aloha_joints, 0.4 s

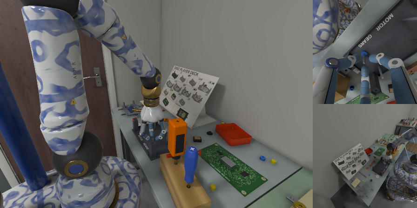R joints 19 -3 32 137 2 45 8, 334 69 63, 1 0 -100, 100 7 1, 22, tips 0 -19 146, 16 10 146, -16 10 146. Torso joints 466. Base. Camera 36 -347 437, 56 73 -40, 79 -61 0
[0.324, -0.046, 0.564, 2.385, 0.026, 0.786, 0.146, 0.16, 0.000, -0.019, 0.146, 0.016, 0.010, 0.146, -0.016, 0.010, 0.146, 0.466, 0.000, 0.000, 0.000]

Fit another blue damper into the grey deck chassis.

[0.200, 0.119, 0.658, 2.138, -0.098, 0.910, 0.246, 0.22, 0.000, -0.022, 0.146, 0.021, 0.011, 0.146, -0.020, 0.012, 0.146, 0.466, 0.000, 0.000, 0.000]
